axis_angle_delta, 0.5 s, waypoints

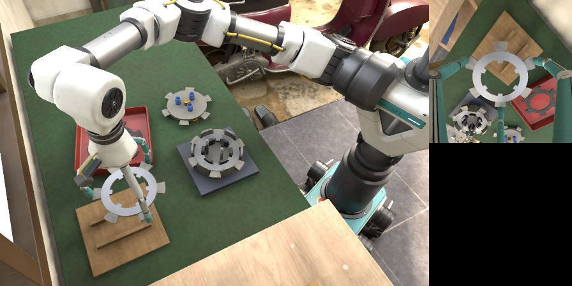R 687 -324 129, 1 0 -100, -15 -99 0, 150, tips 0 -81 200, 70 41 200, -70 41 201. Camera 817 47 787, -43 -40 -81, -70 72 2

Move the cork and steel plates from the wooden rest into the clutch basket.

position: -13.3 1.4 0.4; rotation: -0.01 0.01 1.00 10.2; gripper: 13.5; thumb: 0.0 2.1 0.3; index: -2.7 -1.6 0.3; middle: 2.8 -1.5 0.3
